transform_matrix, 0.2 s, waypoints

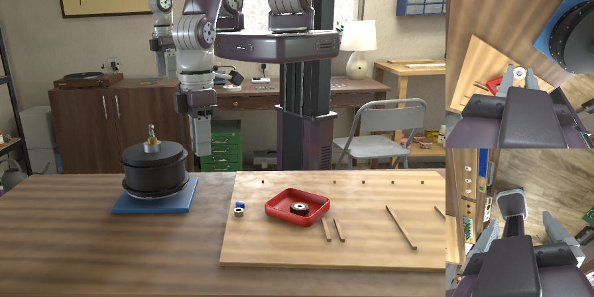R 317 -148 247, 0 0 -100, 0 -100 0, 94. L 443 412 167, 0 0 -100, -14 -99 0, 27. Base. Camera 726 1093 412, -41 -85 -32, -89 45 -4
right matrix: 1.000 0.000 -0.003 0.317 0.000 -1.000 -0.002 -0.148 -0.003 0.002 -1.000 0.247; gripper: 0.094
left matrix: 0.990 -0.143 0.004 0.443 -0.143 -0.990 0.003 0.412 0.004 -0.004 -1.000 0.167; gripper: 0.027
base: 0.000 0.000 0.000

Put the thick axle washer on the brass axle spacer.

right matrix: 1.000 0.000 -0.001 0.317 0.000 -1.000 0.000 -0.148 -0.001 0.000 -1.000 0.247
left matrix: 0.990 -0.144 0.002 0.458 -0.144 -0.990 -0.005 0.368 0.002 0.005 -1.000 0.194; gripper: 0.000
